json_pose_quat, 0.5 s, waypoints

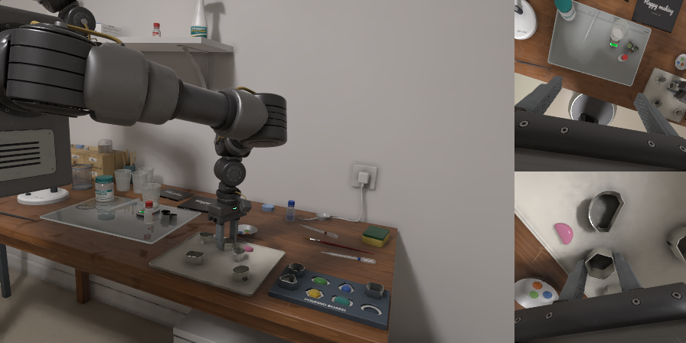R 559 -192 786, 0 0 -100, -99 13 0, 42. L 425 201 1161, 25 7 -97, 28 -96 0, 110. Base. Camera -191 -743 1209, 83 51 -22, 54 -84 6
{"right": {"position": [0.559, -0.192, 0.786], "rotation": [0.000, 0.659, -0.752, 0.000], "gripper": 0.042}, "left": {"position": [0.425, 0.201, 1.161], "rotation": [0.018, -0.982, -0.140, -0.129], "gripper": 0.110}, "base": [0.000, 0.000, 0.000]}

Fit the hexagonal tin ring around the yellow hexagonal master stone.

{"right": {"position": [0.559, -0.193, 0.786], "gripper": 0.035}}
